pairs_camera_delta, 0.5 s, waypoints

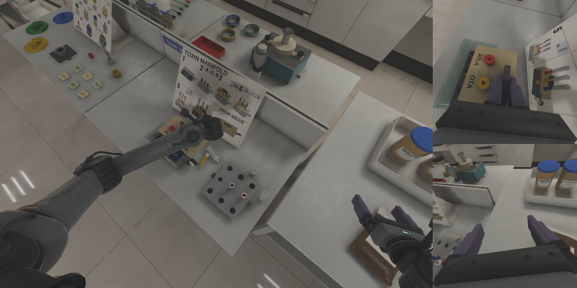R 441 172 538, 24 -43 87, 95 26 -14, 94. L -126 -70 842, -53 -9 84, 65 -67 34, 18. Base. Head 29 63. Camera 836, 0 -46 -89

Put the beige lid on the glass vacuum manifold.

R: position x=+0 y=+0 z=+0 | L: position x=-23 y=+6 z=-2 rotation rx=+0.0 ry=-0.2 rz=+0.0 grip=-18 | base forward=+0 left=+0 turn_left=+0.0 | head pan=+0.1 tilt=+0.0
